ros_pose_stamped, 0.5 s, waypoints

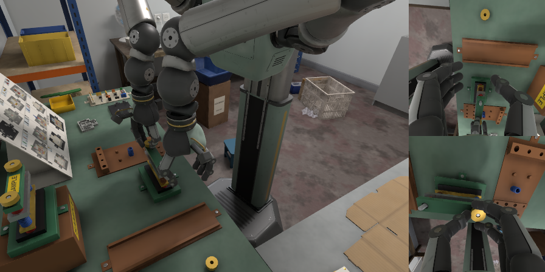R 471 -13 138, 1 -5 -100, 2 -100 5, 26, tips 0 -19 145, 23 0 140, 0 24 148, -23 0 140. L 498 221 182, -4 1 -100, 98 -21 -4, 52, tips 0 36 145, 23 -34 146, 0 -34 147, -23 -34 146. Base. Camera 750 564 600, -54 -61 -58, -75 66 0
right_pose: {position: {x: 0.4706, y: -0.0134, z: 0.1381}, orientation: {x: 1.000, y: 0.009, z: 0.003, w: 0.023}}
right_gripper: {position: 0.0260}
right_thumb: {thumb_x: 0.0000, thumb_y: -0.0194, thumb_z: 0.1445}
right_index: {index_x: 0.0230, index_y: 0.0001, index_z: 0.1399}
right_middle: {middle_x: 0.0000, middle_y: 0.0243, middle_z: 0.1477}
right_ring: {ring_x: -0.0230, ring_y: 0.0003, ring_z: 0.1397}
left_pose: {position: {x: 0.4982, y: 0.2207, z: 0.1823}, orientation: {x: -0.778, y: -0.628, z: 0.010, w: 0.017}}
left_gripper: {position: 0.0522}
left_thumb: {thumb_x: 0.0000, thumb_y: 0.0358, thumb_z: 0.1451}
left_index: {index_x: 0.0230, index_y: -0.0342, index_z: 0.1463}
left_middle: {middle_x: 0.0000, middle_y: -0.0341, middle_z: 0.1465}
left_ring: {ring_x: -0.0230, ring_y: -0.0337, ring_z: 0.1461}
base: {forward: 0.0000, left: 0.0000, turn_left: 0.000}

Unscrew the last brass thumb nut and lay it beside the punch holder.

right_pose: {position: {x: 0.4691, y: -0.0150, z: 0.1383}, orientation: {x: 0.821, y: 0.570, z: 0.014, w: 0.022}}
right_gripper: {position: 0.0107}
right_thumb: {thumb_x: 0.0000, thumb_y: -0.0110, thumb_z: 0.1415}
right_index: {index_x: 0.0230, index_y: 0.0003, index_z: 0.1399}
right_middle: {middle_x: 0.0000, middle_y: 0.0235, middle_z: 0.1476}
right_ring: {ring_x: -0.0230, ring_y: 0.0003, ring_z: 0.1407}
left_pose: {position: {x: 0.4978, y: 0.2205, z: 0.1825}, orientation: {x: -0.778, y: -0.628, z: 0.010, w: 0.017}}
left_gripper: {position: 0.0530}
left_thumb: {thumb_x: 0.0000, thumb_y: 0.0362, thumb_z: 0.1451}
left_index: {index_x: 0.0230, index_y: -0.0346, index_z: 0.1463}
left_middle: {middle_x: 0.0000, middle_y: -0.0337, middle_z: 0.1466}
left_ring: {ring_x: -0.0230, ring_y: -0.0340, ring_z: 0.1461}
